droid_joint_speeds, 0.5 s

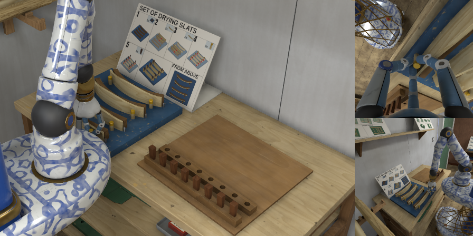R joints -23 29 15 142 -51 11 78, 298 174 75, 5 2 -100, 99 14 5, 11, tips 0 -11 145, 15 6 146, -13 5 146. Torso joints 560. Base. Camera -571 -1032 1240, 59 54 -60, 69 -73 2

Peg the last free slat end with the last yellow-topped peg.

[0.00, 0.00, 0.00, 0.00, 0.00, 0.00, 0.00, 0.82, 0.000, -0.020, 0.004, 0.018, 0.010, 0.007, -0.024, 0.014, 0.008, 0.000, 0.000, 0.000, 0.000]
